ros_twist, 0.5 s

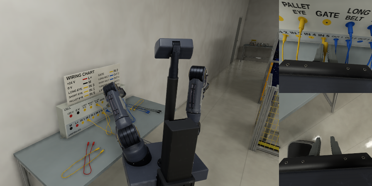R 406 -408 254, 37 8 -93, 20 -98 0, 26. L 724 258 177, 54 45 -71, 64 -77 0, 11. Base. Camera -791 371 890, 90 -24 -37, -25 -97 2

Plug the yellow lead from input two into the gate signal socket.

right_twist: {linear: {x: 0.000, y: 0.000, z: 0.000}, angular: {x: 0.00, y: 0.00, z: 0.00}}
right_gripper: {position: 0.026}
left_twist: {linear: {x: 0.030, y: 0.028, z: 0.030}, angular: {x: 0.02, y: 0.00, z: 0.00}}
left_gripper: {position: 0.000}
cmd_vel: {linear: {x: 0.000, y: 0.000}, angular: {z: 0.000}}
